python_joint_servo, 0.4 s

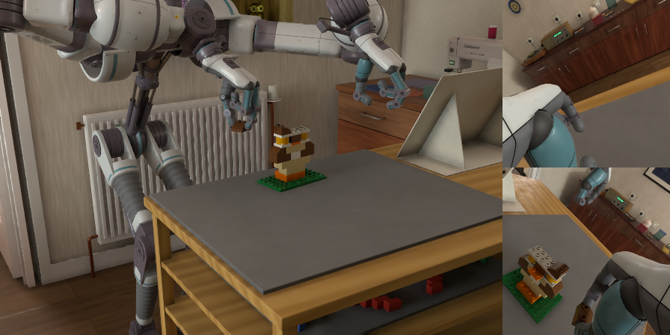R joints 149 48 -110 134 66 -66 76, 605 -66 183, 0 -1 -100, 95 30 0, 12, tips 21 35 152, 24 81 154, 9 55 79. L joints 116 39 -67 97 54 -92 60, 854 158 227, -2 0 -100, -98 -17 2, 24, tips 24 -27 133, 25 -89 135, 9 -54 92. Torso joints 343. Base. Camera 1788 -887 546, -77 55 -32, 59 81 -2
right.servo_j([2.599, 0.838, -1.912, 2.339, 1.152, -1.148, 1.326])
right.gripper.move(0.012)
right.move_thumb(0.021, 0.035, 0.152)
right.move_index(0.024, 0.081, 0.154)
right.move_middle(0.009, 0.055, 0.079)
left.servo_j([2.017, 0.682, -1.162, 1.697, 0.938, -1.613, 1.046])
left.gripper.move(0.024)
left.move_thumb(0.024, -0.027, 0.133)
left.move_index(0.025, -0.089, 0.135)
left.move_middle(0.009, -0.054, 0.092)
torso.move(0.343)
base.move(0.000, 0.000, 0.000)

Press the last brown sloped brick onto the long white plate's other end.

right.servo_j([2.610, 0.525, -1.844, 2.181, 1.207, -1.318, 1.636])
right.gripper.move(0.000)
right.move_thumb(0.024, 0.057, 0.146)
right.move_index(0.027, 0.059, 0.147)
left.servo_j([2.010, 0.684, -1.167, 1.677, 0.921, -1.587, 1.034])
left.gripper.move(0.025)
left.move_thumb(0.024, -0.026, 0.134)
torso.move(0.342)
